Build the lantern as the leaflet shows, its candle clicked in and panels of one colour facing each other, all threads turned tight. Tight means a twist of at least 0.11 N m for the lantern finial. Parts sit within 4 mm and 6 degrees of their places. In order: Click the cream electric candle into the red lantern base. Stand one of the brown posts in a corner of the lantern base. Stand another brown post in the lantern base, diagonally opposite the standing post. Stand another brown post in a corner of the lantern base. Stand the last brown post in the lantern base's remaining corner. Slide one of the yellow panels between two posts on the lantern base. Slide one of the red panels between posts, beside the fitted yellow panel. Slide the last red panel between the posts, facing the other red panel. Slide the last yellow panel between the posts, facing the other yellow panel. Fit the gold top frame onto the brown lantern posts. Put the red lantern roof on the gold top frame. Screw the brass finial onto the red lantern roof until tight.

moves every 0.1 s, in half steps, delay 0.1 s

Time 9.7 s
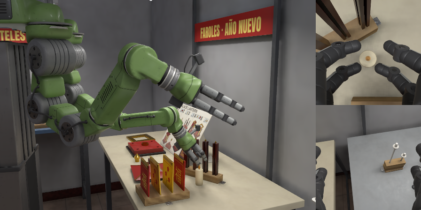C510 R542539437586550513515500401126t518426647i518574647m482574647r482426647e441557464 L544619563554582518532500405026t518526644i518484642m482484642r482516642e435569572

L509542505500502500500
L510548507
L509542505
L506534504499500498500
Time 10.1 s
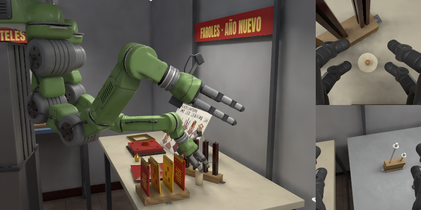C510 R542539437586550513515500401126t518426647i518574647m482574647r482426647e441557464 L546626564554582518531500405051t518534647i518466647m482466647r482534647e437570571

L502522504
hold
hold
Lt500497500i500503500m500503500r500497500
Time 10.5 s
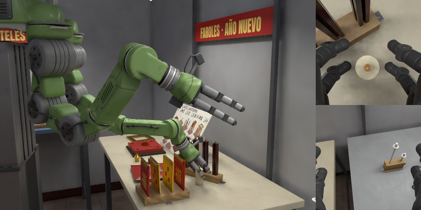C510 R542539437586550513515500401126t518426647i518574647m482574647r482426647e441557465 L547632564555582518531500405051t518534647i518466647m482466647r482534647e438570571

Lt500491500i500508500m500508500r500492500
Lt500488500i500512500m500512500r500488500
Lt500492500i500508500m500508500r500492500
Lt500487495i500519494m500519494r500481494
